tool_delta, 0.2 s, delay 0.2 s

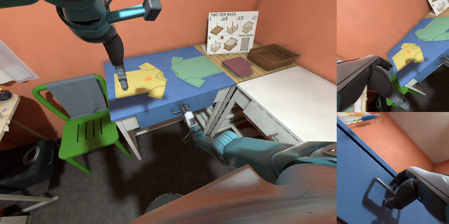R 88 620 498, -35 34 87, -12 -94 31, 41, tips 15 19 125, 21 75 125, 4 74 125. L -125 186 279, 0 100 0, 37 0 -93, 96, tips 15 12 123, 21 -106 124, 4 -106 125. Base. Head -22 52. Camera 1320, 0 79 62, 100 0 0

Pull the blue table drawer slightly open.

R500500500500500500484t500508500i500491500m500491500 L500500500
